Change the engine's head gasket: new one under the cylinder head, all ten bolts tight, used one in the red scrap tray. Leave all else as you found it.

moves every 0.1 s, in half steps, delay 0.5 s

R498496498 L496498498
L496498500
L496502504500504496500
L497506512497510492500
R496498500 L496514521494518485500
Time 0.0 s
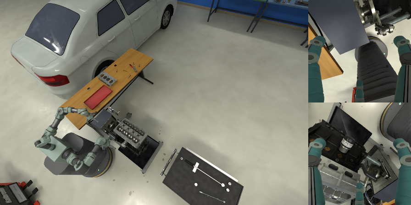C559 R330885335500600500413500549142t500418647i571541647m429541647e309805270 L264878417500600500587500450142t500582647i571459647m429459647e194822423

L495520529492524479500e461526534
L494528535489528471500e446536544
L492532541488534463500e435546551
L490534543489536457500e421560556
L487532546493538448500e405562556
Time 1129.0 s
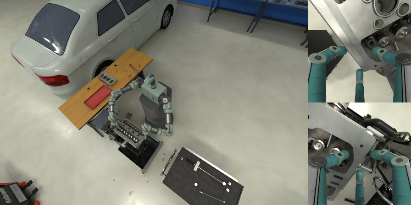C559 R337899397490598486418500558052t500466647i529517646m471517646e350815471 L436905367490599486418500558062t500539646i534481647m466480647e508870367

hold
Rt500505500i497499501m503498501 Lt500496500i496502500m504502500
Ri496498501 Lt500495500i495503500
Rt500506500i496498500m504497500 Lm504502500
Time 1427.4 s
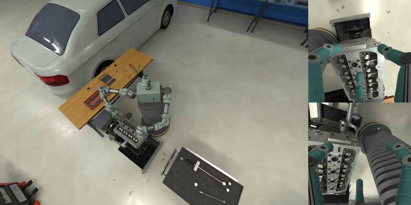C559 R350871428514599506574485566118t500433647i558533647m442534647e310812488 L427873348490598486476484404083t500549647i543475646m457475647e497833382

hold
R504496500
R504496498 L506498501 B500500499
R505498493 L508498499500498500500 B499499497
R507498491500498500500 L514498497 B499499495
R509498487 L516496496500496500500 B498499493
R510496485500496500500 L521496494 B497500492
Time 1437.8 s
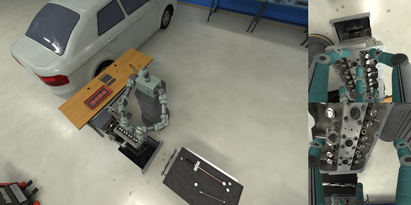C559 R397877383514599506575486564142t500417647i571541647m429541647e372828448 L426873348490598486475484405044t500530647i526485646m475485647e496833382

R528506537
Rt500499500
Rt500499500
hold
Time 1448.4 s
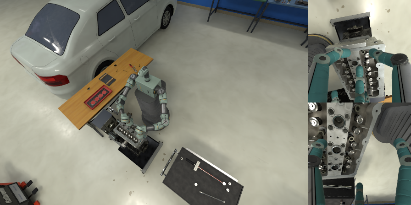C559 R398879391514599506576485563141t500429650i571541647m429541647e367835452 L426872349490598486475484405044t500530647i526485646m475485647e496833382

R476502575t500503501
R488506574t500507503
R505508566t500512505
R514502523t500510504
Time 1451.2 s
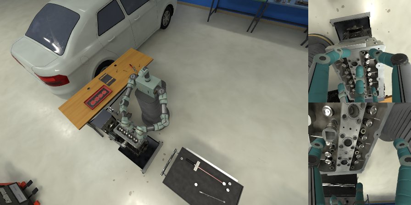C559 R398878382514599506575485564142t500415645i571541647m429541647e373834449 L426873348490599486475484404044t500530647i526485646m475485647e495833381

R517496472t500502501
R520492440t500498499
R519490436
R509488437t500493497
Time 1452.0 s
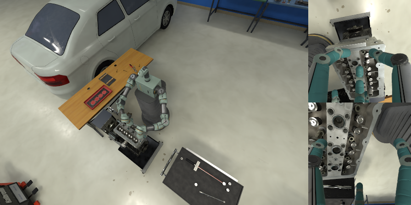C559 R397879392514599506576485564142t500425649i571541647m429541647e365838453 L426872349490598486475484405044t500530647i526485646m475485647e496833382

R478502575
R486504574t500507503
R504508572t500512505
R509504551t500510504
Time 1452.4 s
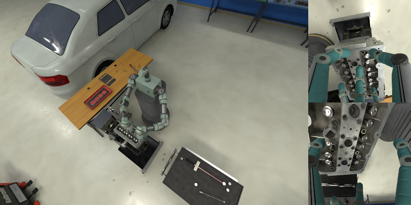C559 R398878382514599506575485564142t500417646i571541647m429541647e377832447 L426873348490599486475484404044t500530647i526485646m475485647e495833382

R507502525t500502501
Rt500499500
Rt500497499
hold
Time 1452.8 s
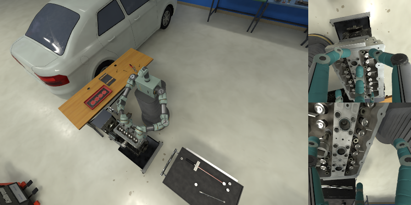C559 R394879393513599505575487565142t500412644i571541647m429541647e363839454 L426873349490598486475484405044t500530647i526485646m475485647e496833381

hold
hold
R503492476
R509488449
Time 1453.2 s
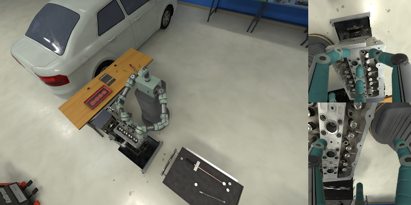C559 R396880399514599505575486564142t500419648i571541647m429541647e359841457 L426873349490598486475484405044t500530647i526485646m475485647e496833382

R517486434
R520488438
R518486438t500496498
R513486434t500489496
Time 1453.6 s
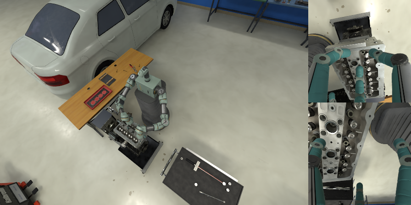C559 R395881399514599506575486564142t500418647i571541647m429541647e359841457 L426872349490598486475484405044t500530647i526485646m475485647e496833382

R506492465t500481493 L503504492500500500500
R486508516t500476492
R478508561t500492497
R472502577t500501501
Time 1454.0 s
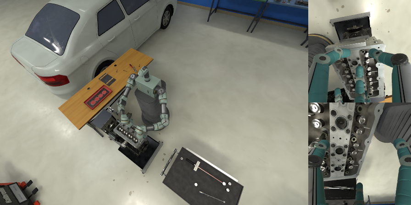C559 R396879391513599506578486561142t500427650i571541647m429541647e367838452 L426872349490598486475484405044t500530647i526485646m475485647e495833382

R482500580t500506503e437534537
R502504572t500512505
R519500524t500510504
R519494470t500503501
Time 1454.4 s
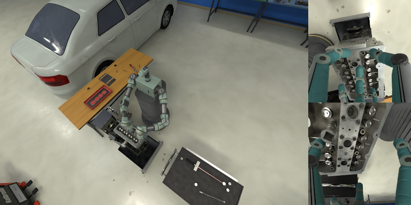C559 R398879383514599506576485563142t500415645i571541647m429541647e375835448 L427873347490598486475484404044t500530647i526485646m475485647e495833382

R522492437t500499500
R519492434t500498499
R509488437
R494488440t500487495
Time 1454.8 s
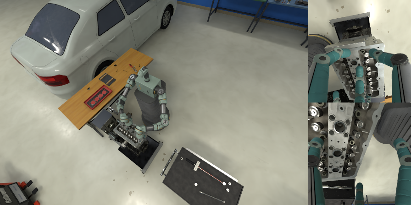C559 R394880396514599505575487565142t500416646i571541647m429541647e361841456 L425872349490598485475483405044t500530647i526485646m475485647e496833381

R482494484t500487495
R483500534t500496499e456514519
R477504569t500501501
R478504577t500503501
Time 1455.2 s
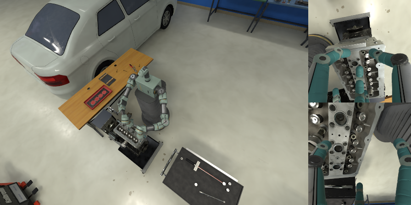C559 R399879390515599506576485564141t500429651i571541647m429541647e369839451 L426872349490598486475483405044t500530647i526485646m475485647e496833382

R488504574t500506502
R505506568t500511505
R514500523t500509504
R515494472t500502501
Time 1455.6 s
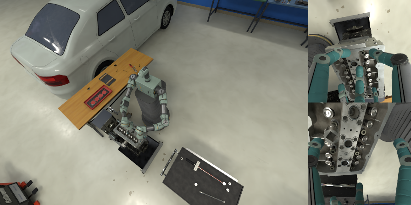C559 R397879383514599506575485564142t500415645i571541647m429541647e375836448 L426873348490598486475484405044t500530647i526485646m475485647e495833381

R518490440t500499499
R520490438
R513488436t500493497
R496490440t500485495
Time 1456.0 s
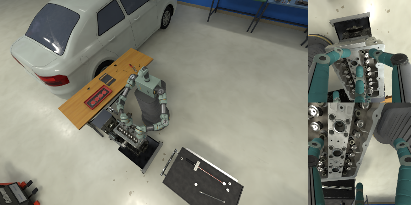C559 R395880397513599505575487565142t500418647i571541647m429541647e360841456 L426872349490598486475483405044t500530647i526485646m475485647e496833382

R482496482t500485495
R481502534t500495499
R477504569t500501501
R478504577
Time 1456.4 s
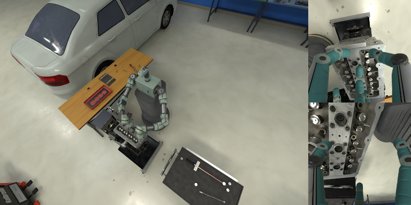C559 R398879390515599506576485563140t500430650i571541647m429541647e369838451 L426872349490598486475483405044t500530647i526485646m475485647e496833382

R488504574t500508503e439532536
R505506568t500512505e457528529
R516500522t500510504
R517496472t500502501
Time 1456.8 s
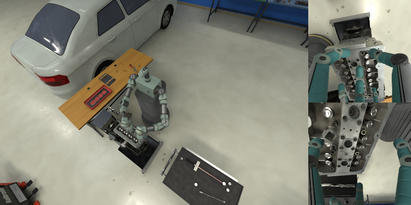C559 R397879384514599506575485564142t500414645i571541647m429541647e374835449 L426873348490598486475484405044t500530647i526485646m475485647e495833381

R520490440t500499500
R519490436t500497499
R509488437
R494490440t500487495
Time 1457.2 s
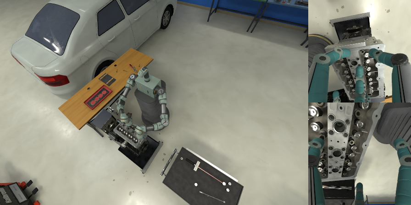C559 R394880396514599505575487565142t500417646i571541647m429541647e361841456 L426872349490598486475483405044t500530647i526485646m475485647e496833381

R482496484t500487495
R483500534t500496498
R479502569t500501500
R478502575
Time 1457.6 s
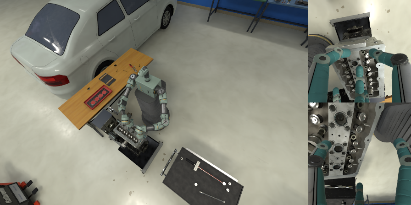C559 R399879388515599506575485564141t500429651i571541647m429541647e373838449 L426872349490598486475483405044t500530647i526485646m475485647e496833382

R488504574t500507503
R503506566t500512506
R514500523t500509504
R515494472t500502501
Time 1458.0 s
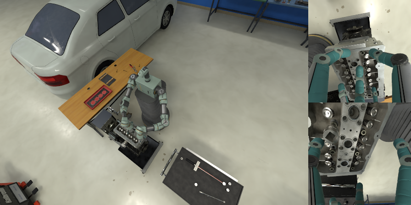C559 R397879385514599506575486564142t500415645i571541647m429541647e371839451 L426873348490598486475484405044t500530647i526485646m475485647e496833381

R520490442t500499499
R519490436t500497499
R509488437
R494490440t500486495 L498498502
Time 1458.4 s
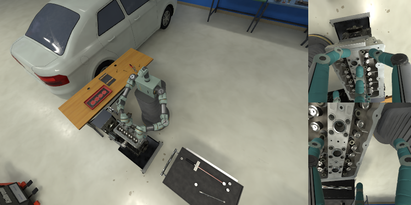C559 R395880396514599505575487565142t500417646i571541647m429541647e361842456 L426872349490598486475483405044t500530647i526485646m475485647e496833381

R482496484t500487495
R481502534t500496498
R479504569t500501501
R478502575t500503501
